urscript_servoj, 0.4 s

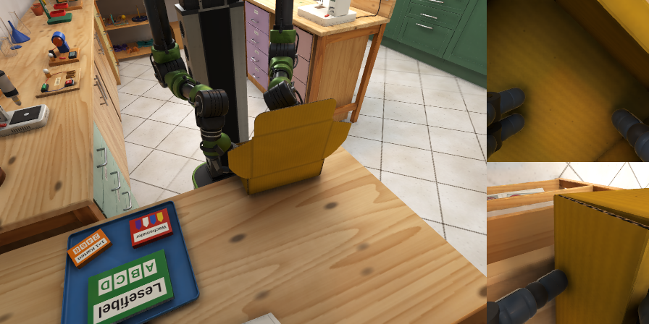R joints -8 -11 112 -14 -93 -78, 438 -135 809, 21 46 -86, -4 88 47, 5, tips 0 -8 141, 12 14 144, -12 13 145. L joints -31 5 94 -34 -80 -118, 494 42 801, -2 -2 -100, 86 52 -2, 71, tips 0 45 146, 12 -43 147, -12 -43 146. Torso joints 636. Base. Camera 1006 -332 1407, -68 26 -69, 40 92 -5
servoj([-0.1464, -0.1865, 1.9615, -0.2411, -1.6145, -1.3630]) # right
rq_move(245) # right
set_thumb([0.000, -0.008, 0.141]) # right
set_index([0.012, 0.014, 0.144]) # right
set_middle([-0.012, 0.013, 0.145]) # right
servoj([-0.5329, 0.0855, 1.6483, -0.5860, -1.3960, -2.0596]) # left
rq_move(112) # left
set_thumb([0.000, 0.045, 0.146]) # left
set_index([0.012, -0.043, 0.147]) # left
set_middle([-0.012, -0.043, 0.146]) # left
set_torso([0.636])
set_base([0.000, 0.000, 0.0000])

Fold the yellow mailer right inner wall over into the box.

servoj([-0.0313, -0.2018, 1.9542, -0.0786, -1.5489, -1.4643]) # right
rq_move(255) # right
set_thumb([0.000, 0.008, 0.133]) # right
set_index([0.012, -0.001, 0.139]) # right
set_middle([-0.012, -0.007, 0.136]) # right
servoj([-0.5199, 0.0910, 1.6228, -0.5527, -1.3967, -2.0698]) # left
rq_move(119) # left
set_thumb([0.000, 0.042, 0.147]) # left
set_base([0.000, 0.000, -0.0001])
